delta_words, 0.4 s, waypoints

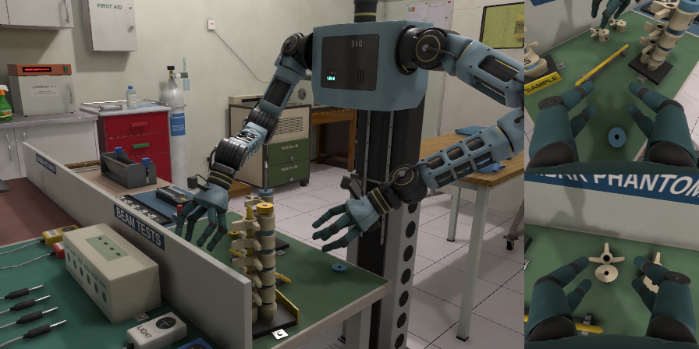R -158 405 914, -37 81 -45, -77 0 64, 59, tips 19 -38 131, 19 38 131, -19 38 131, -19 -38 131. L 138 391 900, -81 58 9, 11 -1 99, 45, tips 19 31 131, 19 -31 131, -19 -30 131, -19 30 131. Base. Camera 484, 0 26 96, 100 0 0

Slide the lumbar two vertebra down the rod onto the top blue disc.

R right 4 near 10 tipnear 2 tipleft 2 open 1t500500500i500501499m500500499r500499499 L right 48 down 24 away 4 tipaway 1 cw 4 tipleft 9 close 1i500500500m500500500r500499500 B500500500
